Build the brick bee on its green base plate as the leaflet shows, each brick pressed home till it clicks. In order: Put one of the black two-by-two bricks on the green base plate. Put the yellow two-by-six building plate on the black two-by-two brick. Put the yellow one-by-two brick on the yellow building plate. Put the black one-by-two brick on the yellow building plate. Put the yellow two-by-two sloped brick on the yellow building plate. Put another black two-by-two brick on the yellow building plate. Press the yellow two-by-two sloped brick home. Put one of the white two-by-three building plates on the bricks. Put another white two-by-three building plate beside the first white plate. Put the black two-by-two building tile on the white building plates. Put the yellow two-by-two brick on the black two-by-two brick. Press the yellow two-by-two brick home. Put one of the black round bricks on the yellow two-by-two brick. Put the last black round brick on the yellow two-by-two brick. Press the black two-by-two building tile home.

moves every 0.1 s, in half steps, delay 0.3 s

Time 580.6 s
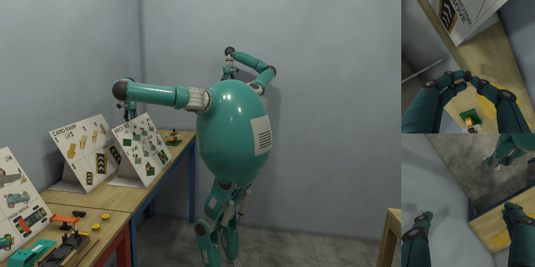C515 R549550752500600499436499423126t500425646i512574647m488574647e616524739 L403598655500600500429500571008t500513645i512486647m488491646e413540577

L572514617499526502500
L580518612499526502500m500499500
L587522605499526502500
L592524599499526502500i500504499m500501500
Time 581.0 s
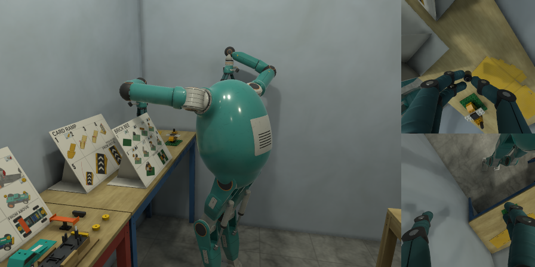C515 R549550752500600499436499423126t500425646i512574647m488574647e616524739 L415600682500600499444501583008t500513646i512486647m488490646e414544604

L596524597499526502500t500497499
L598524598497524500500t500496499i500505499
L598524598497524500500
L595524594499524502500t500497499i500504499
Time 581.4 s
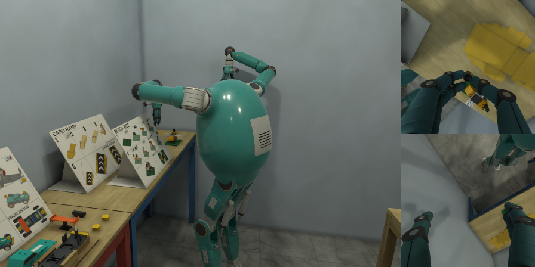C515 R549550752500600499436499423126t500425646i512574647m488574647e616524739 L434604704499600497461502592008t500513646i512486647m488490646e423547629

L585524584500522503500t500498499m500499500
L573524571502518501500t500499499i500503498
L547526545500512500500t500499500i500503499
L523526523
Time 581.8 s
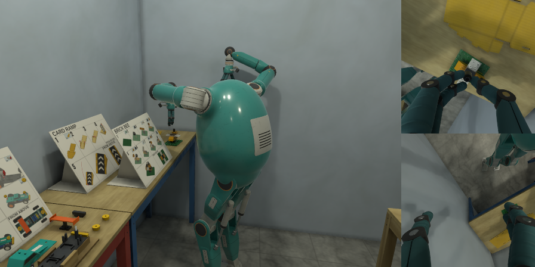C515 R549550752500600499436499423126t500425646i512574647m488574647e616524739 L455610724498600495478505598007t500513646i512486647m488491646e441549651

L508518510t500498499
L502508504502500501500t500497499
Lt500498499
L500502500
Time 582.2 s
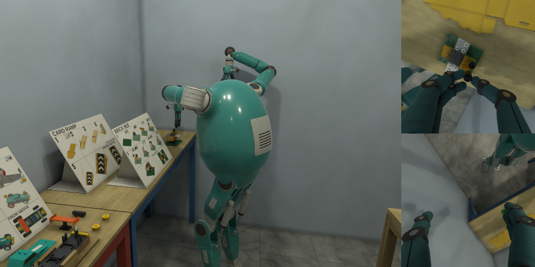C515 R549550752500600499436499423126t500425646i512574647m488574647e616524739 L464615733497600494486505599008t500514646i512486647m488490646e457552661

hold
Lt500499500
hold
hold
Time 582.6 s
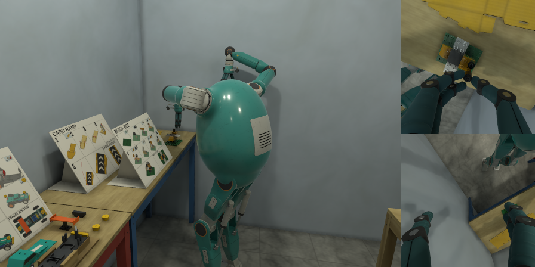C515 R549550752500600499436499423126t500425646i512574647m488574647e616524739 L464616733497600495486505599008t500513646i512486647m488490646e458553662

L501510498
L500520497498500499500i500502499m500499500
L500524497
L498520499
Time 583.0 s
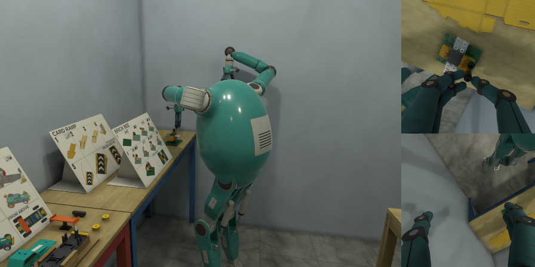C515 R549550752500600499436499423126t500425646i512574647m488574647e616524739 L464616733497600495486504599009t500514646i512486647m488490646e458553661

L496514499501500498500
hold
L497504500t500498499
L500504500
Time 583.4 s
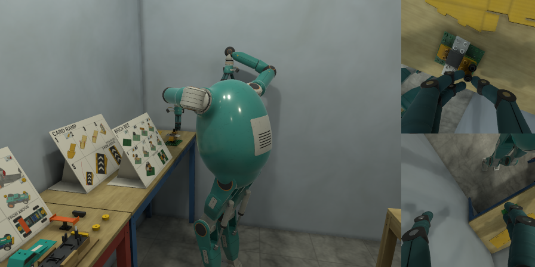C515 R549550752500600499436499423126t500425646i512574647m488574647e616524739 L464621732498600494486505599009t500514646i512486647m488489646e458555661

L500504500
L499504502i500504499m500501500
L500506500t500497499
L501508498m500502500
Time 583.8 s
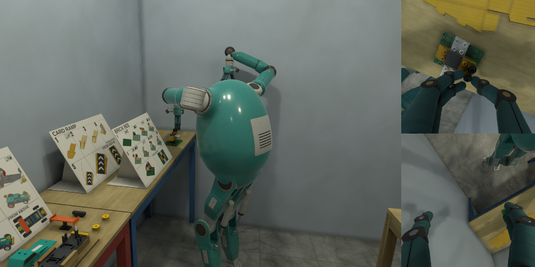C515 R549550752500600499436499423126t500425646i512574647m488574647e616524739 L464621733498600495486505599009t500513646i512486647m488489646e458556661

hold
hold
Lt500498499
Li500503499m500499500
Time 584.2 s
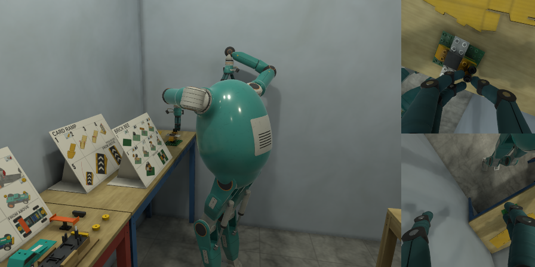C515 R549550752500600499436499423126t500425646i512574647m488574647e616524739 L464622733498600495486505599008t500513645i512486647m488490646e458556661

Lt500499500
hold
Lt500498500
L499504502497500500500
L499506502496500499500
L500508500497500498500t500499499
L500508500497500498500
hold
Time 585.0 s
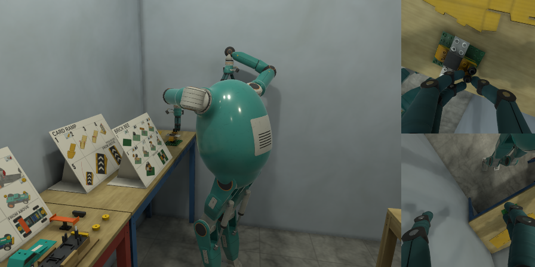C515 R549550752500600499436499423126t500425646i512574647m488574647e616524739 L463623733498600494486506599008t500513646i512486647m488490646e459557662

Lt500497499
Lt500495498i500504499m500502499
Lt500493498i500505499m500503499
Li500506498
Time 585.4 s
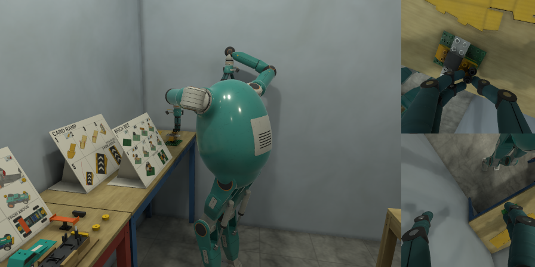C515 R549550752500600499436499423126t500425646i512574647m488574647e616524739 L463623732499600492486508599008t500514645i512487646m488490646e462557663

hold
Lt500495498
Lt500496499i500505499
Lt500497499i500504499m500499500
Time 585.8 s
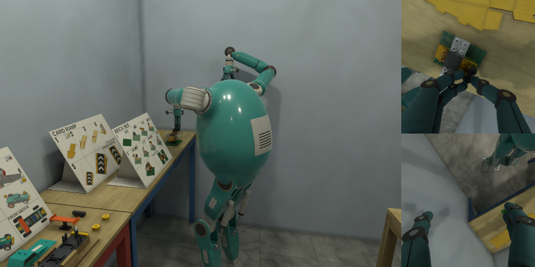C515 R549550752500600499436499423126t500425646i512574647m488574647e616524739 L463623733499600492486508599006t500512645i512486646m488493645e462557663

L500502500t500499500i500501500m500499500
L499498502t500501500i500499500
Lt500502500i500498500m500498500
Lt500503500i500497500m500497500
Lt500504500i500496500m500495500
Lt500504500
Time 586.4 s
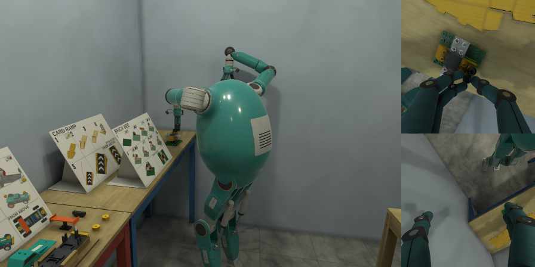C515 R549550752500600499436499423126t500425646i512574647m488574647e616524739 L463623733499600491486508599008t500513646i512485647m488492645e462557663

Li500499500m500494501
Lt500502500m500495501
Lm500496501
Lm500497501
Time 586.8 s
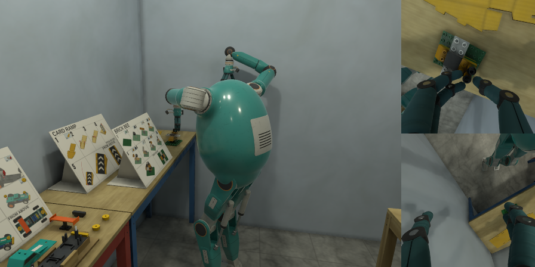C515 R549550752500600499436499423126t500425646i512574647m488574647e616524739 L463623733499600492486508599016t500518646i512481647m488488645e462557663

L500496500
L500492500
hold
L501498498498500499500
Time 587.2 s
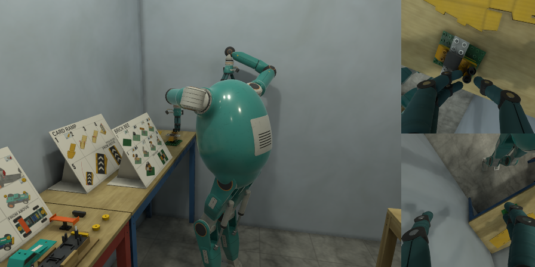C515 R549550752500600499436499423126t500425646i512574647m488574647e616524739 L463623733499600492486508599019t500519646i512482647m488483646e462557663

hold
L502500501
hold
hold
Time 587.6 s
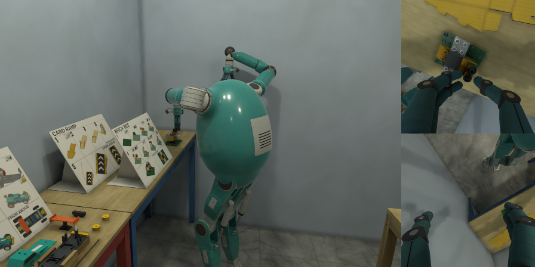C515 R549550752500600499436499423126t500425646i512574647m488574647e616524739 L463622733500600491486509599020t500519646i512482647m488483647e462556663

hold
L497500500507498500500
L498500499513498499500t500495500i500504500m500504500
L498500496510500500500i500505500m500505500
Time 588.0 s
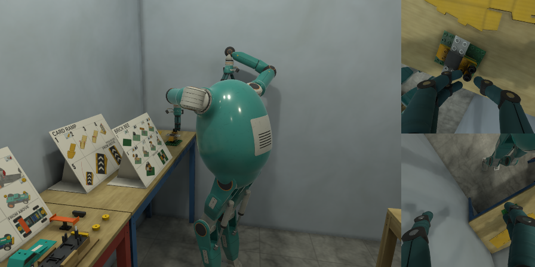C515 R549550752500600499436499423126t500425646i512574647m488574647e616524739 L464622733500600491486509599020t500519646i512482647m488483647e463556663

Lt500495500i500505500m500505500
Lt500496500i500505500m500505500
Lt500493497i500505498m500504498
Lt500488494i500510496m500508496
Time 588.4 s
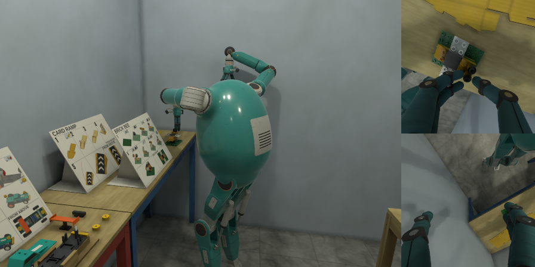C515 R549550752500600499436499423126t500425646i512574647m488574647e616524739 L463622733500600497485503599013t500515646i512485647m488486647e456556660

Lt500487494i500510495m500508496
Lt500489496i500511496m500506498
Li500513495
Li500514495
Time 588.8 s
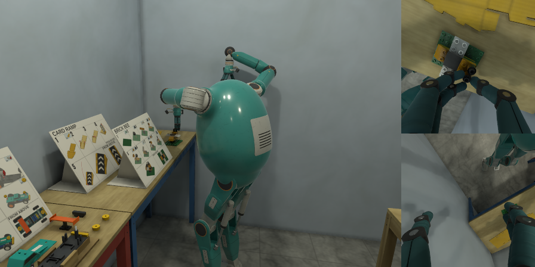C515 R549550752500600499436499423126t500425646i512574647m488574647e616524739 L463622733500600497485503599005t500511644i512486647m488492644e455556660

Li500515494m500501500
Lt500492497i500514495
Lt500493497i500513495m500500501
Lt500494497i500511496m500499501
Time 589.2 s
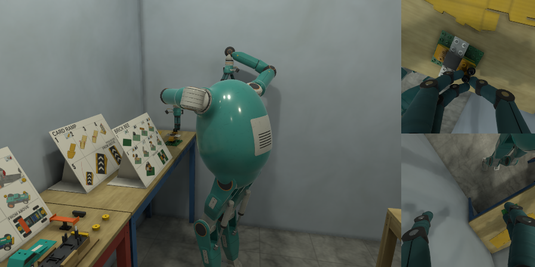C515 R549550752500600499436499423126t500425646i512574647m488574647e616524739 L463622733500600497485503599002t500510644i512485647m488497643e455556660

Lt500495498m500498501
Li500510497
Lt500496498
L502500501i500511496m500499500
Lm500499500
hold
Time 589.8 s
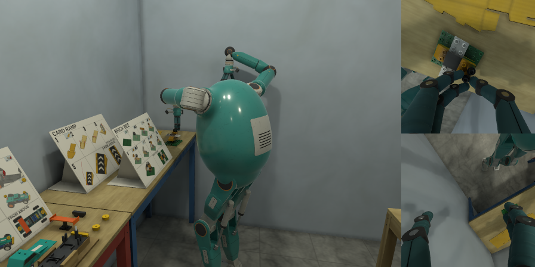C515 R549550752500600499436499423126t500425646i512574647m488574647e616524739 L463622733500600497485503599003t500510645i512485647m488495644e455556660

Lt500494498i500511496
Lt500492497i500512496m500501500
hold
hold
L500500503497500500500t500493497
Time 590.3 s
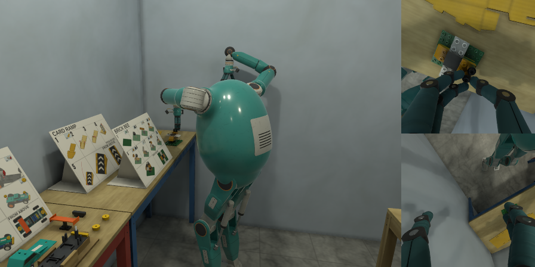C515 R549550752500600499436499423126t500425646i512574647m488574647e616524739 L463622733500600497485503599004t500511645i512486647m488495644e456556660

L499502504494500501500t500494498i500510496
L500504503t500495498m500499500
L502506501
L500508500
L499510502
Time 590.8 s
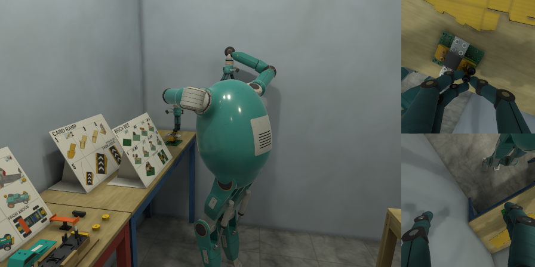C515 R549550752500600499436499423126t500425646i512574647m488574647e616524739 L463622733499600495485505599003t500511645i512485647m488495644e459556662

L499510502i500511496
L500508500t500494498
L500508500i500511496m500501500
Lt500493497
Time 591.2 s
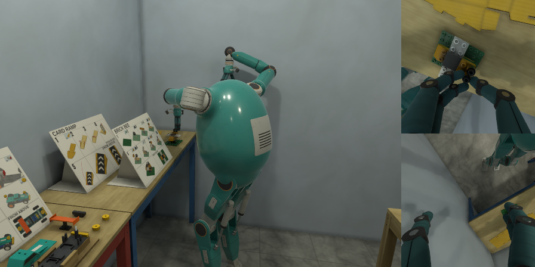C515 R549550752500600499436499423126t500425646i512574647m488574647e616524739 L463623733499600495485505599004t500511645i512486647m488494644e460557662

Li500511496
hold
Li500510497
hold
Li500511496
hold
L500504500t500497499i500506498
L500500500t500501500i500500501
Lt500502500i500499500m500498500
L498500499t500503500i500497500m500497500
Lt500503500i500496499m500495500
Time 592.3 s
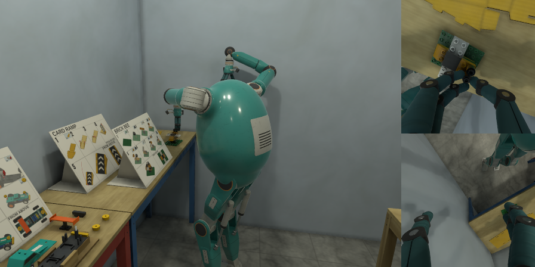C515 R549550752500600499436499423126t500425646i512574647m488574647e616524739 L463623734499600495485505599003t500511645i512486646m488495644e460557662

L500500500t500505500i500495500m500492501
Li500498500m500491502
Lt500504500i500501500m500492502
Li500501500
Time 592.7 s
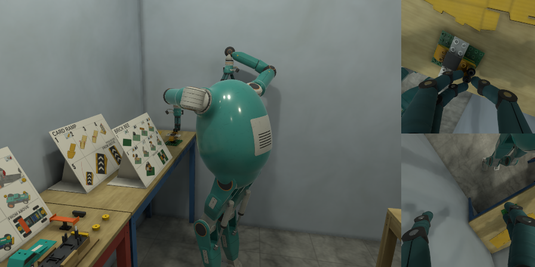C515 R549550752500600499436499423126t500425646i512574647m488574647e616524739 L463623733499600495485505599009t500514645i512483647m488493644e460557662

Li500501500m500497501
L500498500
L500494500
L500486500m500499500
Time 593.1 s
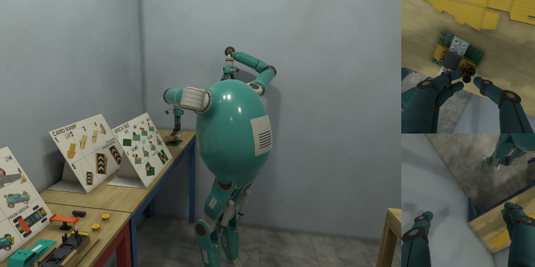C515 R549550752500600499436499423126t500425646i512574647m488574647e616524739 L463623733499600495485505599019t500519645i512482646m488484646e460557662

L500474500
L496470488
L489476468503500500500
L481488447506500499500
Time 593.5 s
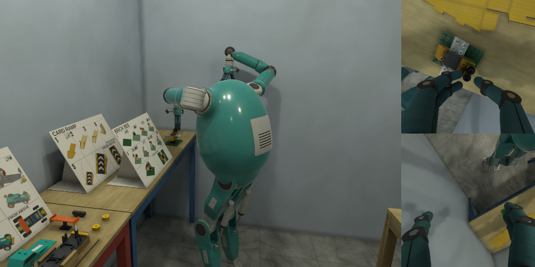C515 R549550752500600499436499423126t500425646i512574647m488574647e616524739 L463621733499600495485505599020t500519645i512482647m488483646e459556662

L477496432507500497500
L480512437505500496500
L487532459
L495544482501500498500
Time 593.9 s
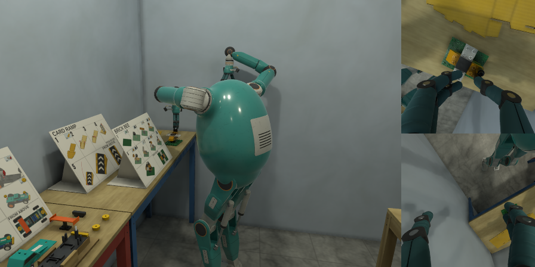C515 R549550752500600499436499423126t500425646i512574647m488574647e616524739 L461616726499600498485502599020t500519645i512482646m488482646e447553655

L499540494500500500500
L500528500
L500518500
L500512500
